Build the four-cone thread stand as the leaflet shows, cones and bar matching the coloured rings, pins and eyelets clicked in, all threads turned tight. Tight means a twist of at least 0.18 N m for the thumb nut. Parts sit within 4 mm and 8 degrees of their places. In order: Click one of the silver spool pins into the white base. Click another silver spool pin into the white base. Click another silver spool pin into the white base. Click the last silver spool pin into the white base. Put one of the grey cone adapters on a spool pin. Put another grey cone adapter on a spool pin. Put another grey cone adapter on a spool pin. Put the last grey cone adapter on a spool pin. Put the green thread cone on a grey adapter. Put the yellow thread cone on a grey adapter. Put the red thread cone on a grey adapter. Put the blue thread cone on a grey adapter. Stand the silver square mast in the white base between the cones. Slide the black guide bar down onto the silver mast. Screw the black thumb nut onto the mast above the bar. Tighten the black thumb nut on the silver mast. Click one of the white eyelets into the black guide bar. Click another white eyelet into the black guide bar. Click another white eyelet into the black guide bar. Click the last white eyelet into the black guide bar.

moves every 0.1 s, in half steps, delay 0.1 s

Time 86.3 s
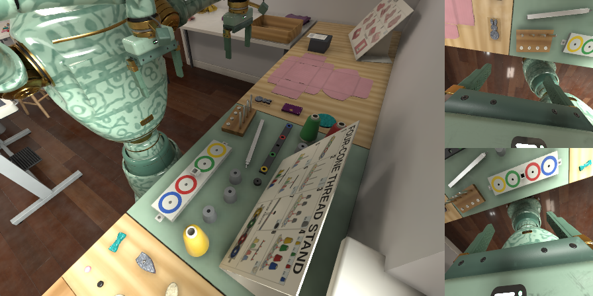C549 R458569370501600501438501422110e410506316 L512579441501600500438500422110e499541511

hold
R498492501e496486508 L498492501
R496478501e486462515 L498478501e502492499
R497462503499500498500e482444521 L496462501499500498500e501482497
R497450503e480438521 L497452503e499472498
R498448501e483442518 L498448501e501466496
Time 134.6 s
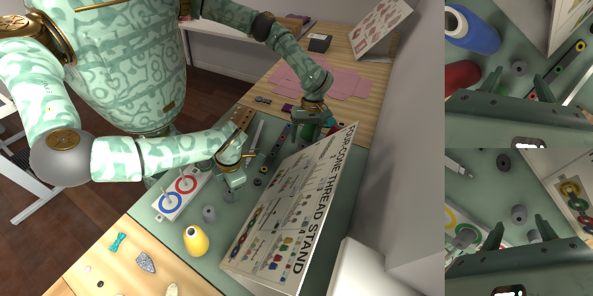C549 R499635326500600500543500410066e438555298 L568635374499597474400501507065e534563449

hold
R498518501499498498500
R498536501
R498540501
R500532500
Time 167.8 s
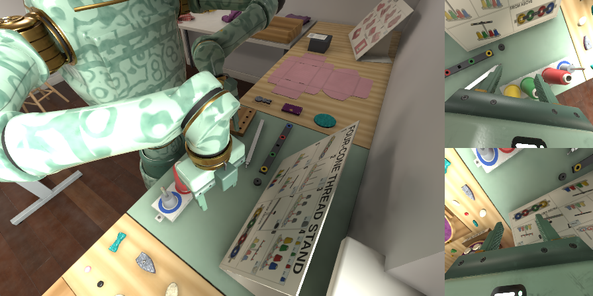C549 R493591298501600500575499566068e421536286 L504602356518589458408500462067e536537436

L607498520500488500500
L609498519500488500500
L609500517499486498500
L609504517499486498500
L608506515500488500500
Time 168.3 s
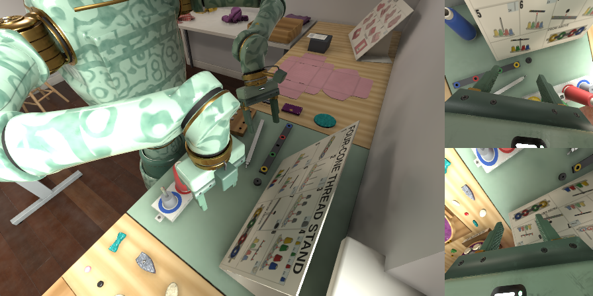C549 R493591298501600500575499566068e421536286 L534602361523589461413500451079e539539451

L608508515500488500500
L609510513499488498500
L609514511499488498500
L611516510499486498500
L608520509499486498500
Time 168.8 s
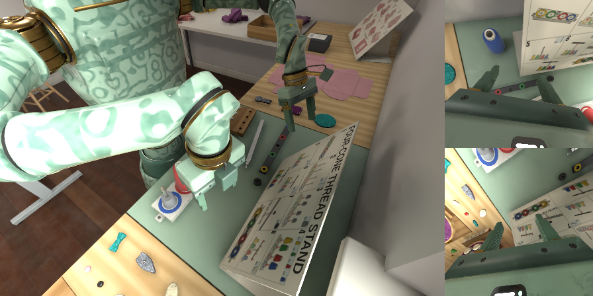C549 R493591298501600500575499566068e421536286 L564606365526589464419500441079e539542455

L604528504499488498500
L596536498499488498500
L566538491499490498500
L534534489
L511520490
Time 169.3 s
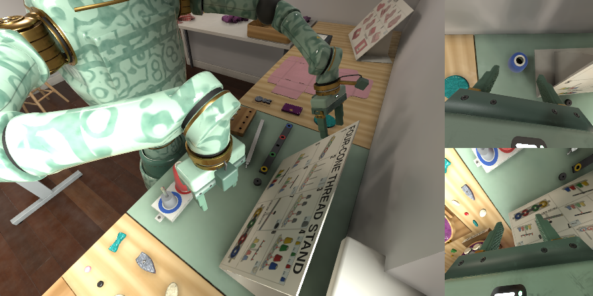C549 R493591298501600500575499566068e421536286 L585616365530589466425500434079e537549446

L504510494
hold
hold
hold
hold
L501512491502498499500
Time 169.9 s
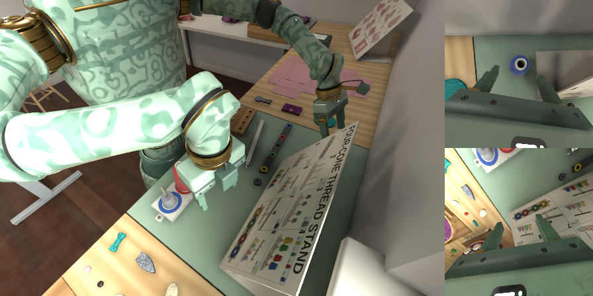C549 R493591298501600500575499566068e421536286 L586617364530589466425500434079e537550445

L505528484
L510542480
L515548480
L513542483
L509530489
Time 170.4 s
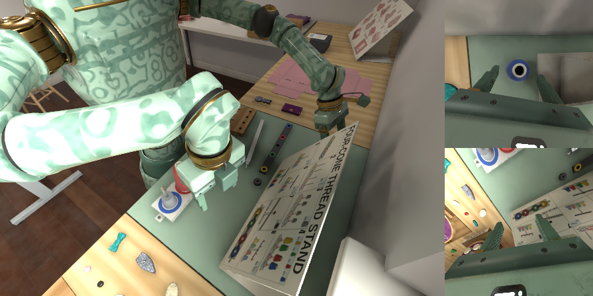C549 R493591298501600500575499566068e421536286 L589627360530590467425501434079e532558434

L504516494
hold
hold
L500498500500500500460
L500498500500500500460
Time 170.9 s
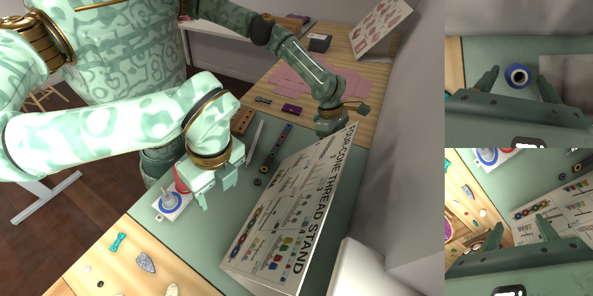C549 R493591298501600500575499566068e421536286 L590630359530590467425501434079e530559431

L498498501500500500470
hold
L499496503
L496478506e514480518
L487454511
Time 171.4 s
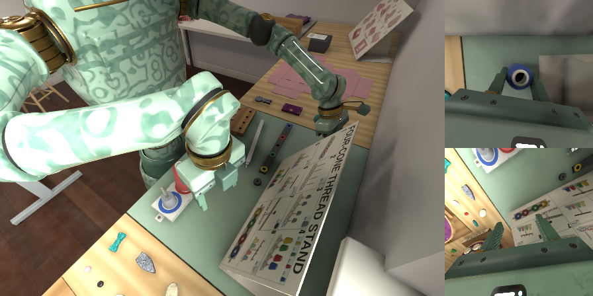C549 R493591298501600500575499566068e421536286 L589630359530590467425501434047e532557433

L468438523
L445428533499500503500
L425428535
L414436528
L407446518503500501500e509454539
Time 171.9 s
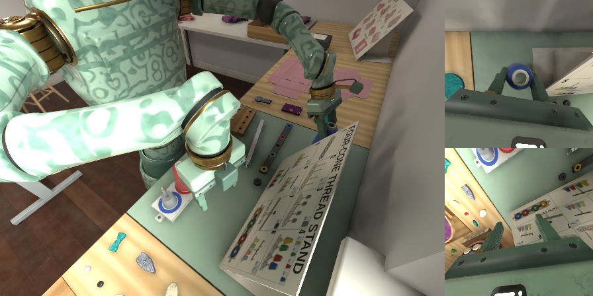C549 R493591299501600500575499566068e421536286 L577612365531589466425501433047e539545452

L401452507503502501500e505458522
L397458500501514502500e502468514
L394462493501526502500
L393466487501532502500
L393472480501534502500
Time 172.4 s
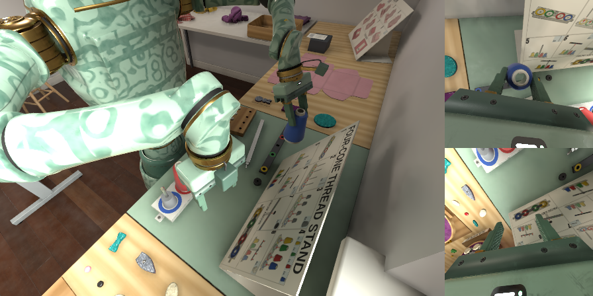C549 R493591298501600500575499566068e421536286 L550600365526589463418501443047e539536456

L391474475501534502500
L393478470500534500500
L393480468500534500500
L394482465500536500500
L397484462501534502500
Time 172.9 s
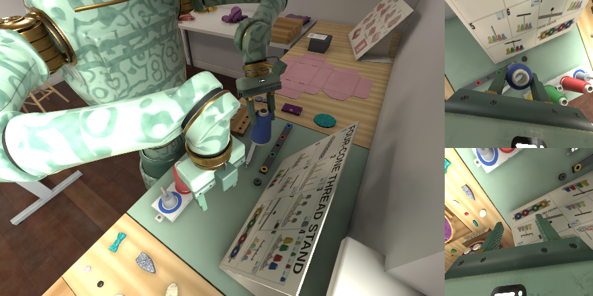C549 R493591298501600500575499566068e421536286 L521594357513590458404501472047e538534446

L396486460499534503500
L398488460498534501500
L398492458500534500500
L401494455500534500500
L400494451498534501500
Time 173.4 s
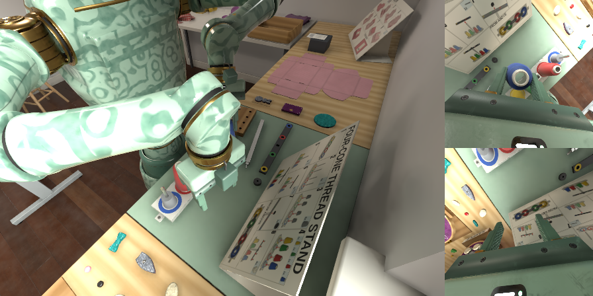C549 R493591298501600500575499566068e421536286 L493592345498590456400500504046e532534427

L402496450498534501500
L403498450498534501500
L403502448498534501500
L404506445498534501500
L410512445498532501500
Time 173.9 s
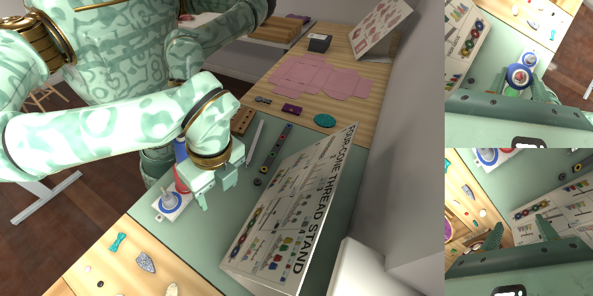C549 R493591298501600500575499566068e421536286 L466592330484590459407500536046e519537407

L420518448498530501500
L446522463498522501500
L475524481498512501500
L494518494
L499510498500502500500
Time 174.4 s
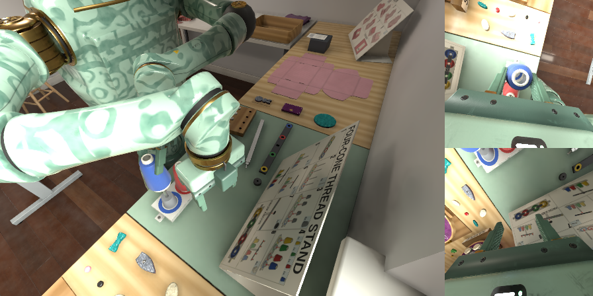C549 R493591298501600500575499566068e421536286 L451598320476589462416500555046e508544398

L499504498
hold
hold
hold
hold
L499504503498500501500
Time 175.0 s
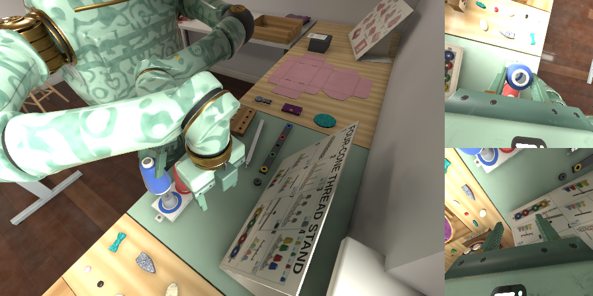C549 R493591298501600500575499566068e421536286 L451599320475589463417500555046e508545398

L499514503
L499536503
L499556503
L500568500
L500570500
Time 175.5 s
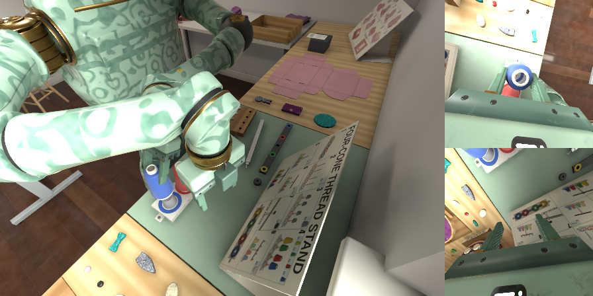C549 R493591298501600500575499566068e421536286 L451611320475589462417500555046e507552398

L499564503
L499554503
L501542502
L499532503500500500521
L500516500
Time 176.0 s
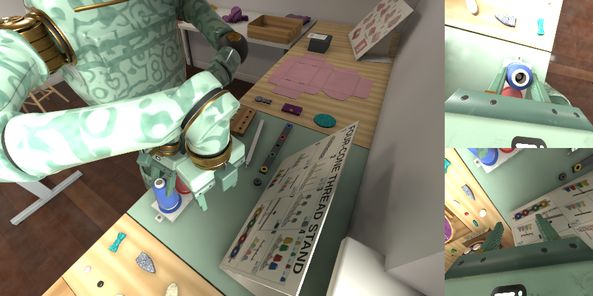C549 R493591298501600500575499566068e421536286 L451625320475589462417500555046e504561400

hold
hold
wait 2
L506478513503500497500
L516456524508498493500e523452499
L533442537517496488500
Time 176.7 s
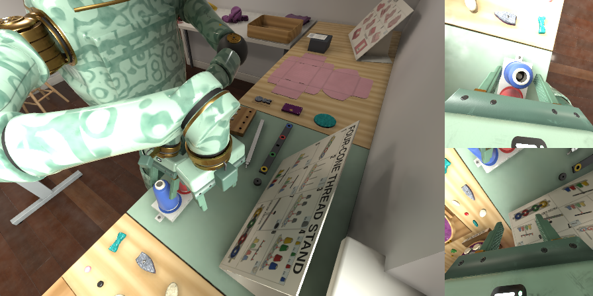C549 R493591298501600500575499566068e421536286 L452622322477590464417501555067e507557399

L548440551526494483500
L564448559530492482500
L573462562532492481500
L580480564532494481500
L586494564534494481470
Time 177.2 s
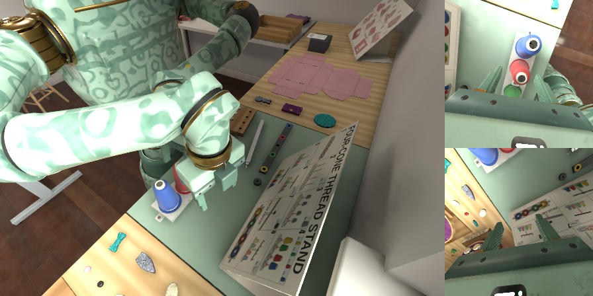C549 R493591298501600500575499566068e421536286 L467610336492599485413501550067e514539402

L586508562534494482500
L588516562532492483500
L585522561532494483500
L584528559532494483500
L582532557532492483500
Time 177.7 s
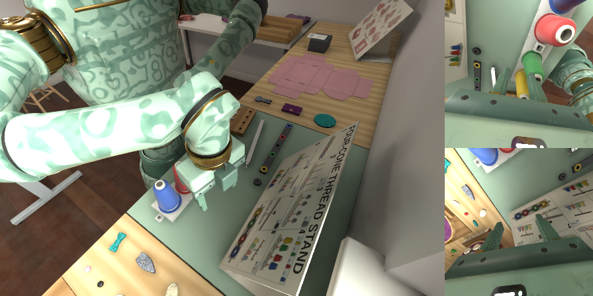C549 R493591298501600500575499566068e421536286 L490613352507599515411500545037e517536405

L579536556532492483500
L578540557533494485500
L573544556533494485500
L571546555533494485500
L566546554533494485500e489558497
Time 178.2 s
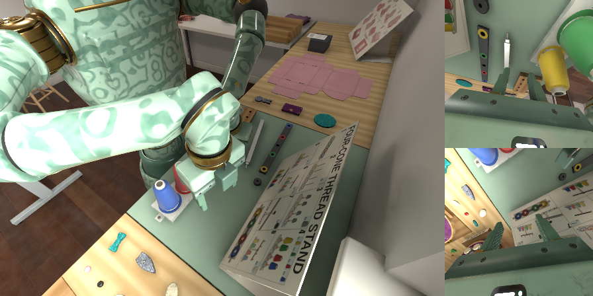C549 R493591298501600500575499566068e421536286 L511624368518588544408499539037e516542405

L560550554531494486500e489574504
L551550553529496486500e486580509
L535540543522498491500e489566512
L518528530511498494500e495540510
L508516518503500497500
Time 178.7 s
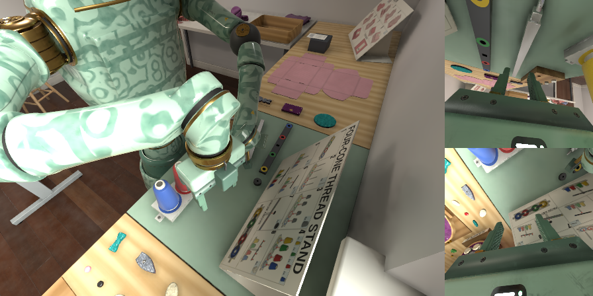C549 R493591298501600500575499566068e421536286 L524637381523572566406499534037e514560407

L501510510
L499504504
hold
hold
L505516515
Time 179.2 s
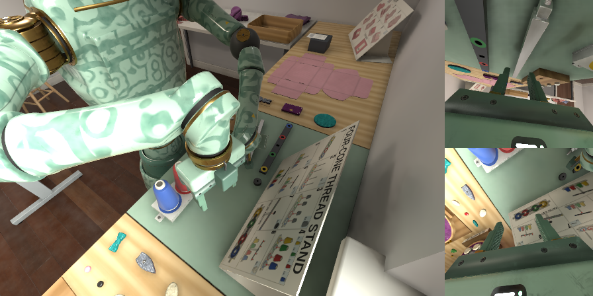C549 R493591298501600500575499566068e421536286 L525639383524571566406500534037e514560407

L510532530
L511538534
L510532530502500499500
L504518518
L502504506
